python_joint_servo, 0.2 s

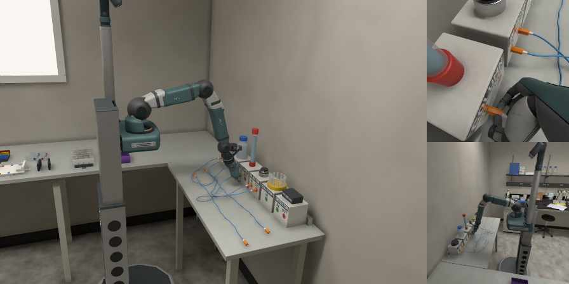R joints -2 69 95 -7 111, 633 42 41, 48 58 -66, -1 -75 -66, 0, tips 16 36 105, 18 58 107, 7 44 64. Torso joints 859. Camera -189 -1581 897, 35 87 -34, 93 -36 4
arm.servo_j([-0.027, 1.205, 1.661, -0.114, 1.929])
arm.gripper.move(0.000)
arm.move_thumb(0.016, 0.036, 0.105)
arm.move_index(0.018, 0.058, 0.107)
arm.move_middle(0.007, 0.044, 0.064)
torso.move(0.859)

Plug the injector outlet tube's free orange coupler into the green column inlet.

arm.servo_j([-0.028, 1.207, 1.639, -0.102, 1.925])
arm.move_thumb(0.021, 0.059, 0.089)
arm.move_index(0.024, 0.035, 0.090)
arm.move_middle(0.007, 0.045, 0.063)
